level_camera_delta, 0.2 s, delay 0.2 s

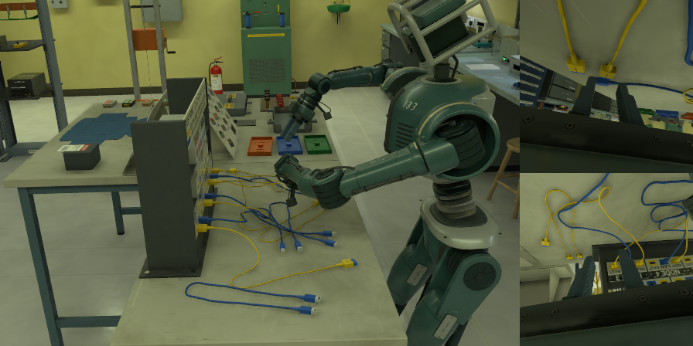R 70 559 1756, -56 82 -14, 25 1 -97, 35. L 153 715 1606, 45 70 55, -77 -1 64, 31. Base. Camera 1615, -1 37 93, 100 3 0

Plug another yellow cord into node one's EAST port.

R500500500 L509522509500502500500 B500500500
